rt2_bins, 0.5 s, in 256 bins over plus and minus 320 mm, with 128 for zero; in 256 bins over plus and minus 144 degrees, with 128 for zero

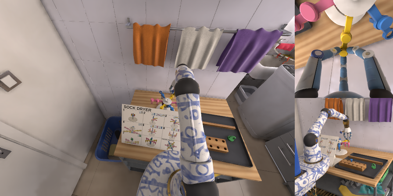R 695 42 152, 15 0 -99, 78 62 12, 19, tips 0 -18 146, 15 8 145, -15 8 146. Base. Camera 18 164 797, 66 11 -74, 17 -99 0

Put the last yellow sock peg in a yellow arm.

0 128 128 127 128 128 128 209 128 125 129 131 130 129 124 130 129 128 128 128
